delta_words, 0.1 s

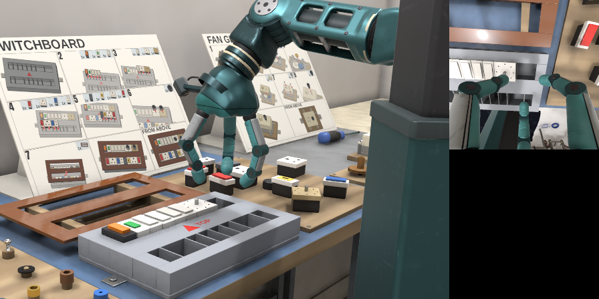R 11 257 916, -1 100 0, 91 1 41, 61, tips 0 -39 153, 33 19 153, -34 19 152. Base. Camera 340, 1 23 97, 100 -4 0

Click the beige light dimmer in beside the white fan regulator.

R right 54 down 1 away 36 ccw 2 tipright 1 open 2t500500500i501500500m499500500 B500500500
